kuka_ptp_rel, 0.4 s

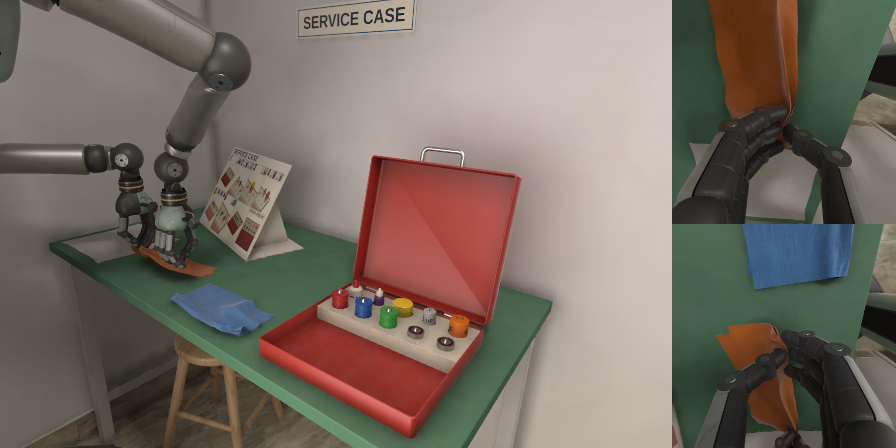R joints 68 21 -117 94 -57 -23 -21, 387 -93 58, -1 0 -100, -100 -4 2, 0, tips 0 -6 143, 23 6 145, 0 11 147, -23 6 145. L joints -8 3 -19 101 -27 -92 49, 375 90 60, 1 1 -100, -100 -4 -1, 0, tips 0 7 143, 23 -6 145, 0 -11 147, -23 -5 145. Torso joints 923. Base. Camera -116 -1008 481, 74 60 -31, 64 -77 2

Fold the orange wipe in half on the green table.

R: PTP_REL {A1 -2.73, A2 -0.14, A3 -1.31, A4 -0.25, A5 2.33, A6 -2.55, A7 -0.52}
R: GRIP(0.1)
L: PTP_REL {A1 -1.66, A2 3.16, A3 -3.27, A4 -0.69, A5 1.32, A6 3.78, A7 2.45}
